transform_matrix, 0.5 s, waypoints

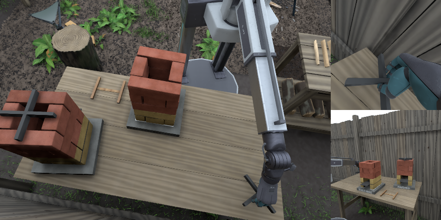R 904 -113 74, 0 -1 -100, 98 -20 0, 24, tips 17 24 122, 19 68 122, 4 58 123, -12 69 119, -27 72 108. Base. Camera 861 -567 990, -42 12 -90, 18 98 4
matrix: 0.199 0.980 -0.003 0.904 0.980 -0.199 -0.005 -0.113 -0.006 -0.002 -1.000 0.074; gripper: 0.024; thumb: 0.017 0.024 0.122; index: 0.019 0.068 0.122; middle: 0.004 0.058 0.123; ring: -0.012 0.069 0.119; little: -0.027 0.072 0.108
base: 0.000 0.000 0.000

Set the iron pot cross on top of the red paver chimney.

matrix: 0.308 0.951 -0.007 0.828 0.951 -0.309 -0.005 -0.169 -0.007 -0.005 -1.000 0.154; gripper: 0.009; thumb: 0.019 0.056 0.109; index: 0.020 0.053 0.119; middle: 0.004 0.048 0.118; ring: -0.012 0.064 0.118; little: -0.028 0.070 0.108
